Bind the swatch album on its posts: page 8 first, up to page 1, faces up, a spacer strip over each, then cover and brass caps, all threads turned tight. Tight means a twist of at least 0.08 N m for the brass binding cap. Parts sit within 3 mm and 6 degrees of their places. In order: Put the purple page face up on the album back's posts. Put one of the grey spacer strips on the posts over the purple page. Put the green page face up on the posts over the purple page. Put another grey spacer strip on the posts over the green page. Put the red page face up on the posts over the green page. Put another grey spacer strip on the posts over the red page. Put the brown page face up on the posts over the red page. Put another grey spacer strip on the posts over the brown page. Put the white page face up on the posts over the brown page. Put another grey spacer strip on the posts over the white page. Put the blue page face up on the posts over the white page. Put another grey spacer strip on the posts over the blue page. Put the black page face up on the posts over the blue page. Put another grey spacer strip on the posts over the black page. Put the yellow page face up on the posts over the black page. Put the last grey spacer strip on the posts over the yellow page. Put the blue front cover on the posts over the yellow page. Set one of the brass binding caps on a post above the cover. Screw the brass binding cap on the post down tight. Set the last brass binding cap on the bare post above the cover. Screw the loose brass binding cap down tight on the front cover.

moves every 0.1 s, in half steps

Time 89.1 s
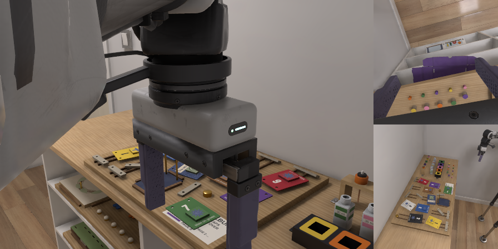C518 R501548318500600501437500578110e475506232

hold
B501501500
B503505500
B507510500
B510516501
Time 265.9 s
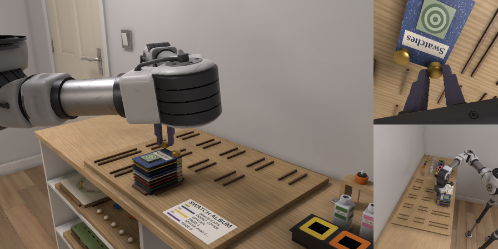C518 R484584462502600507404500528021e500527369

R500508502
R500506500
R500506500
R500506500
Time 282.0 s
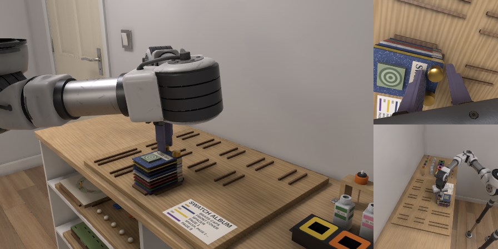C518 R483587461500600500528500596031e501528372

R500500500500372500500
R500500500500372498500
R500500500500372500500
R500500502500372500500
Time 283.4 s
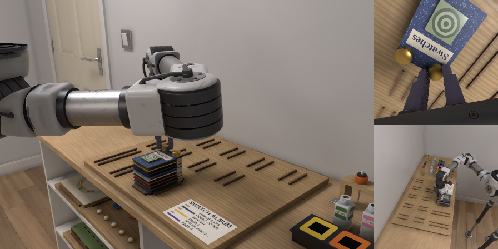C518 R483587462500600500400500510021e501533372

R502500498500550500500
R502500498500600500500
R502502498498628500500
R500502498498628500500
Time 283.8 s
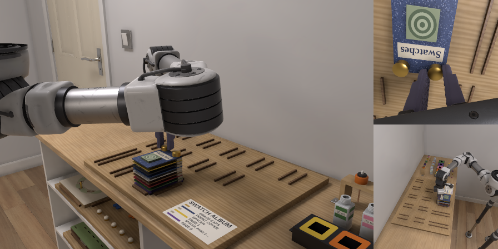C518 R484587462500600500420500560021e501531372

R500500498500628500500
R500502498500630500500
R500502498500630500500
R500502498500630500500
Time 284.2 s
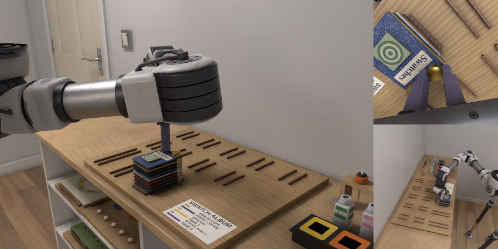C518 R484587461500600500497500600021e500526371

R500502498500630500500e496482500
R498502498500630500500
R498502498500630500500
R498502498498628500500
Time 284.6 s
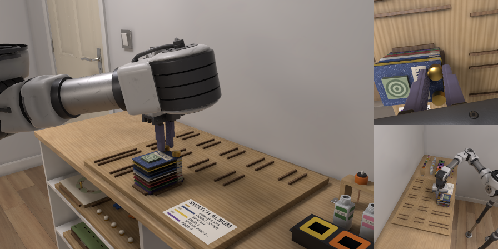C518 R484587461500600500576500565021e499522371

R498502498498628500500
R498502498500630500500e496480500
R498502500500630500500
R498502500500630500500
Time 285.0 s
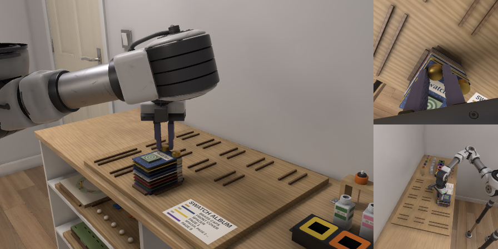C518 R483587461500600500598500481021e499517371

R498502500500630500500
R498502500500630500500
R498502500500630500500
R498502500498630500500e500498504
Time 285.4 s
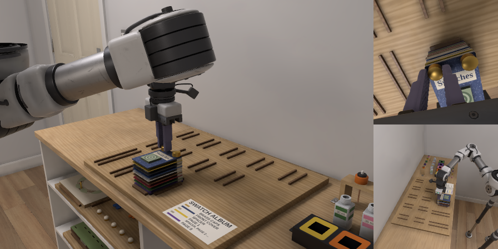C518 R483587461500600501546500411021e497511372

R498502500498628500500e504510502
R500502502500628500500
R500502502500624500500e500496502
R500502502500616500510e502506502
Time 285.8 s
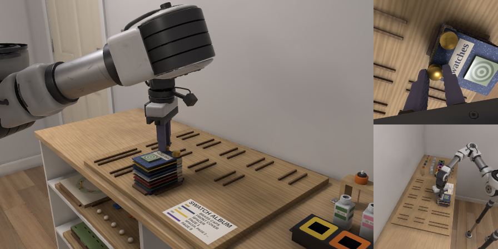C518 R483587461500600500461500408021e497510373

R500502500500584500500
R500502500500552500500
R500500500500522500500
hold
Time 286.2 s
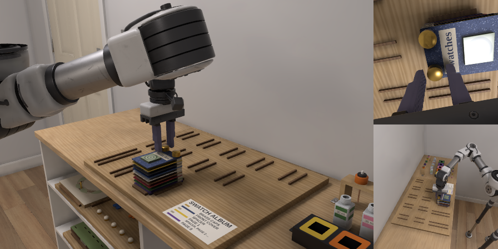C518 R483587461500600500426500432031e497510373

hold
R502500500500500500500
hold
R500500500
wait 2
R500500500500454500500e506518498
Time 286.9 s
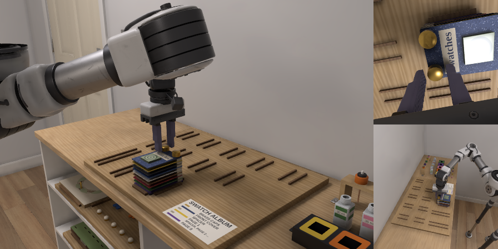C518 R483587461500600500426500433031e497510373

R500500500500408500500
R500500500500382500500
R500500500500382500500
R500500500500382500500
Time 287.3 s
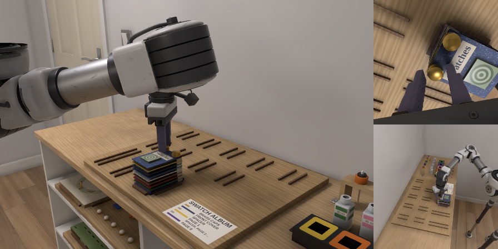C518 R483587461500600500488500401031e498516372

R502500500500380500500e506530500
R502500500500380500500
R500500500500380500500
R500500500500382500500
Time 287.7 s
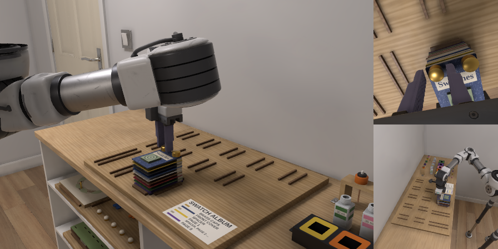C518 R483587461500600500565500424031e499521372

R500500500500382500500
R500500502500380500500
R500500500500380500500e504526502
R500500500500380500500
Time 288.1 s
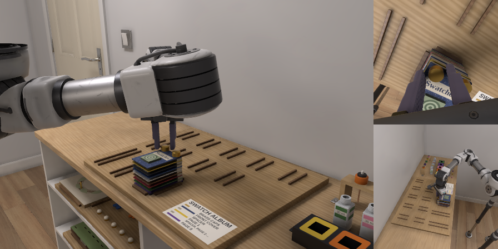C518 R483587461500600500600500496031e500525372

R500500500500382500500
R500500500500382500500
R500500500500380500500
R500500500500380500500
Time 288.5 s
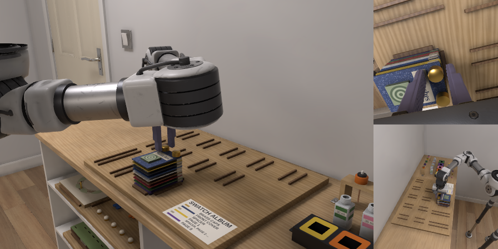C518 R483587461500600500571500571031e501529372

R500500500500388500469
R500500500498420500500
R500500500498456500500
R500500500500482500500
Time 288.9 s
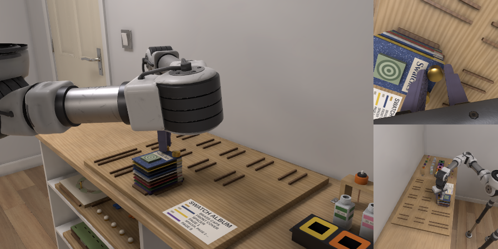C518 R483587461500600500521500598021e501531372

hold
hold
hold
hold
hold
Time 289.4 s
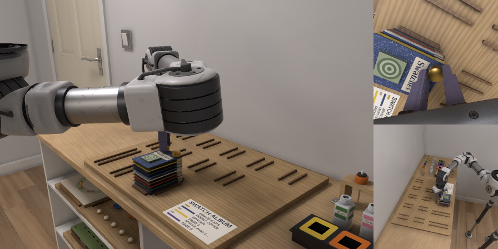C518 R483587461500600500518500598021e501531372

R500502502500550500500e500500504
R500502502500600500500
R500502502500628500500
R500502500500630500500
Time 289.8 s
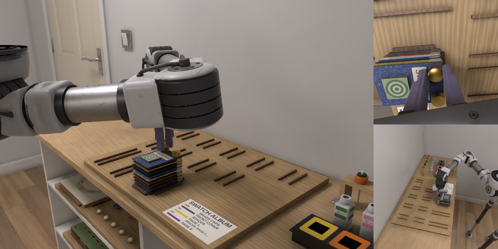C518 R483587461500600500574500567021e501529372

R500502500500630500500e498484502
R500502500500630500500
R500502500500630500500
R500502500500628500500
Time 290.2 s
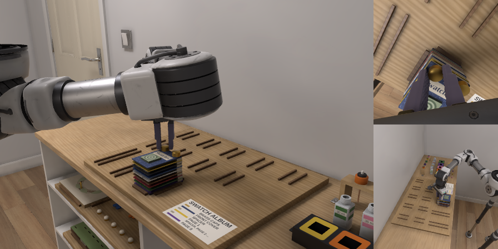C518 R483587461500600500599500484021e500525372

R500502500500628500500e498484500
R500502500500630500500
R500502500500630500500
R500502500500630500500
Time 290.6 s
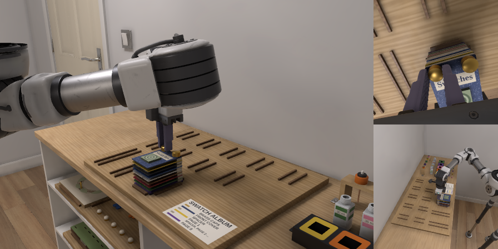C518 R483587461500600500549500413021e500521372

R500502500500630500500
R500502500500624500500
R500502500500594500500
R500502500500560500500
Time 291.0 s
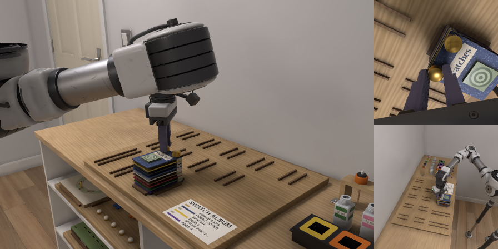C518 R483587461500600500477500403021e498516372

R500502500500532500500
R500502500500522500500
R500500500500518500500
R500500500500516500500
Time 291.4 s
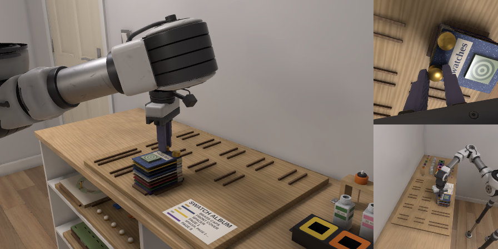C518 R483587461500600500463500407021e498514372

R500500500500516500500
R500500500500516500500e500504500
hold
hold
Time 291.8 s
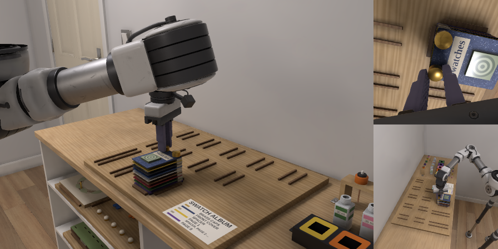C518 R483587461500600500456500410021e498515372

R502500500500502500500
hold
hold
R500500500500502500510
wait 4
